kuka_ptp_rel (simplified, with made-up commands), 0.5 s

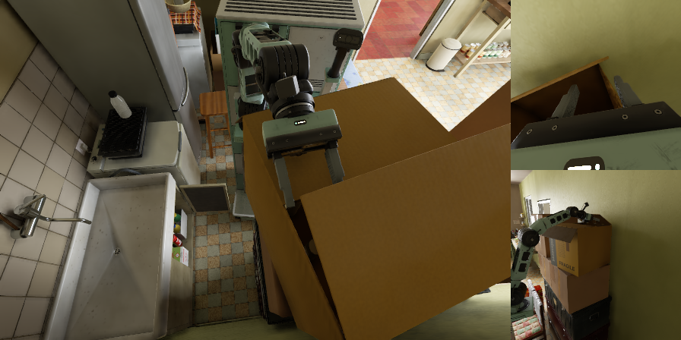R joints 8 13 27 58 -7 34 -173, 845 19 1866, 93 27 -25, 24 -96 -11, 65. Torso joints 987. Camera 990 -63 2175, -50 -2 -87, -8 100 2

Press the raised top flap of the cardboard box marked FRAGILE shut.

PTP_REL {A1 5.27, A2 -1.91, A3 5.48, A4 -0.08, A5 -0.56, A6 1.71, A7 -0.56}
